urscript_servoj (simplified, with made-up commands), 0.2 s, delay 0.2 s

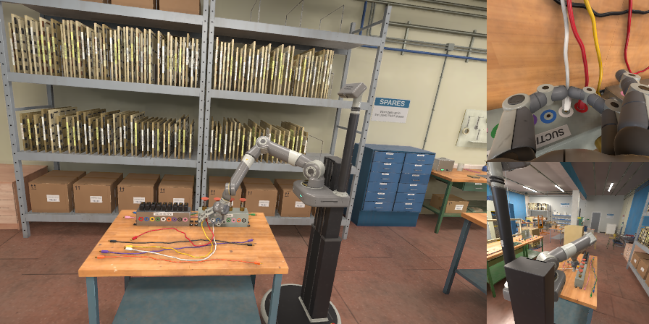R joints 42 70 44 100 86 -38 -101, 690 -89 54, 37 -5 -93, 93 -2 37, 0, tips 0 -13 159, 30 94 176, 0 9 161, -30 94 176. Torso joints 978. Base. Camera 831 1587 925, -18 -95 -24, -98 16 8
servoj([0.7357, 1.2213, 0.7599, 1.7513, 1.5015, -0.6572, -1.7681])
rq_move(255)
set_thumb([0.000, -0.013, 0.159])
set_index([0.030, 0.094, 0.176])
set_middle([0.000, 0.009, 0.161])
set_ring([-0.030, 0.094, 0.176])
set_torso([0.978])
set_base([0.000, 0.000, 0.0000])

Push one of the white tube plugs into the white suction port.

servoj([0.7798, 1.2219, 0.7585, 1.7414, 1.5259, -0.6084, -1.8586])
set_thumb([0.000, 0.003, 0.148])
set_middle([0.000, -0.015, 0.145])
set_ring([-0.030, 0.095, 0.176])
set_base([0.000, 0.000, 0.0008])
